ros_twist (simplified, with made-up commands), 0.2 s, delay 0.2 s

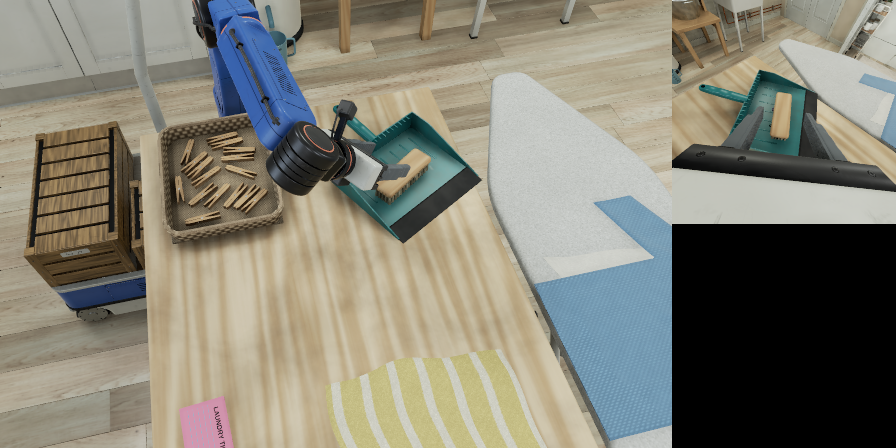R 545 -613 130, 64 42 -64, 56 -83 1, 75. Camera 302 -1303 960, 11 56 -82, 97 -22 -1

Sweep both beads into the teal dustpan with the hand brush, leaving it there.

twist: {linear: {x: -0.015, y: -0.010, z: 0.018}, angular: {x: 0.00, y: 0.00, z: 0.00}}
gripper: {position: 0.075}
